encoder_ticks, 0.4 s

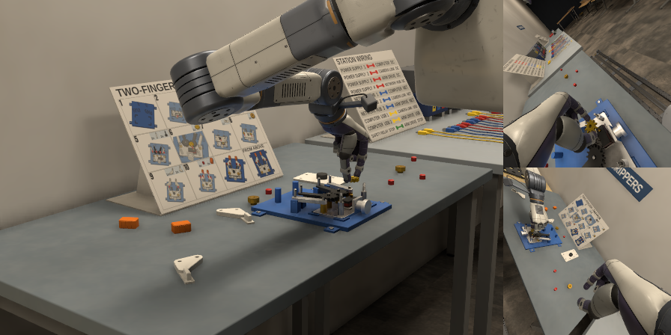R joints 100 113 -84 112 114 -76 -36, 341 -499 1132, 0 0 -100, 82 57 0, 8, tips 15 30 125, 15 64 126, 6 44 74, -10 40 66, -21 39 59. L joints 63 21 -93 108 61 -49 2, 379 -95 885, 0 0 -100, -6 100 0, 11, tips 15 -29 125, 15 -66 126, 6 -43 69, -10 -41 61, -22 -40 56. Torso joints 757. Base. Camera -401 1024 1233, 67 -70 -24, -72 -69 -2
3189,3334,1090,3319,3342,1189,1637,8,15,30,125,15,64,126,6,44,74,-10,40,66,-21,39,59,2767,2287,993,3273,2741,1488,2072,11,15,-29,125,15,-66,126,6,-43,69,-10,-41,61,-22,-40,56,757,0,0,2048

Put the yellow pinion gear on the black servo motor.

3189,3334,1091,3319,3342,1189,1638,9,15,30,125,15,64,126,6,44,74,-10,40,66,-21,39,59,2749,2288,981,3252,2739,1508,2046,0,15,-35,123,15,-60,124,6,-43,69,-10,-41,61,-21,-39,56,757,0,0,2048
